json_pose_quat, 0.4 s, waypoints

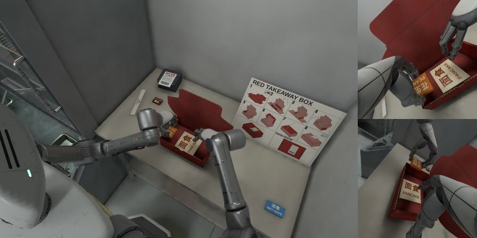R 584 -134 905, 0 1 -100, 32 95 1, 104, tips 8 -17 129, 24 116 134, 6 120 131, -11 120 128. L 574 58 922, -1 1 -100, -100 1 1, 50, tips 13 -16 134, 25 -81 135, 7 -82 135, -11 -83 131. Base. Camera 119 -300 1827, 48 32 -82, 53 -85 -2
{"right": {"position": [0.584, -0.134, 0.905], "rotation": [0.001, 0.160, 0.987, 0.003], "gripper": 0.104, "thumb": [0.008, -0.017, 0.129], "index": [0.024, 0.116, 0.134], "middle": [0.006, 0.120, 0.131], "ring": [-0.011, 0.120, 0.128]}, "left": {"position": [0.574, 0.058, 0.922], "rotation": [0.002, -0.702, 0.712, 0.006], "gripper": 0.050, "thumb": [0.013, -0.016, 0.134], "index": [0.025, -0.081, 0.135], "middle": [0.007, -0.082, 0.135], "ring": [-0.011, -0.083, 0.131]}, "base": [0.000, 0.000, 0.000]}

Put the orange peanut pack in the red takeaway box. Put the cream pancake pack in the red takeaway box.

{"right": {"position": [0.570, -0.226, 0.903], "rotation": [-0.001, 0.308, 0.951, 0.004], "thumb": [0.008, -0.018, 0.129], "index": [0.024, 0.120, 0.131], "middle": [0.006, 0.120, 0.132]}, "left": {"position": [0.599, -0.004, 0.872], "rotation": [0.000, -0.705, 0.709, 0.003], "gripper": 0.035, "thumb": [0.014, -0.038, 0.131], "index": [0.024, -0.069, 0.133], "middle": [0.006, -0.075, 0.134], "ring": [-0.011, -0.079, 0.130]}}
